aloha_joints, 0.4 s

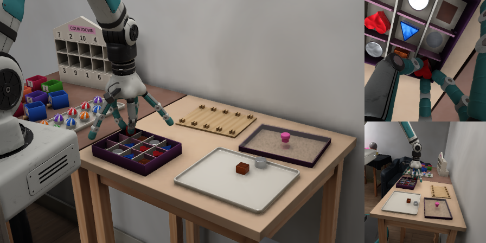R joints -4 30 117 0 34 -42, 525 32 46, 0 0 -100, 69 72 0, 21, tips 0 -19 146, 102 -33 138, 11 14 147, -11 15 147, -102 -33 138. Torso joints 661. Camera -480 -670 613, 80 43 -42, 46 -89 -4
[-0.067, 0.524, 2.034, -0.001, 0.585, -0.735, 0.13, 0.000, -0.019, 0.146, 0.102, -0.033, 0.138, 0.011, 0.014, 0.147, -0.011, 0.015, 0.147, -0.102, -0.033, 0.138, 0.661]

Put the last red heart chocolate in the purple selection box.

[-0.064, 0.523, 2.037, -0.001, 0.583, -0.736, 0.04, 0.000, -0.016, 0.144, 0.102, -0.033, 0.138, 0.009, 0.012, 0.145, -0.009, 0.012, 0.145, -0.102, -0.033, 0.138, 0.661]
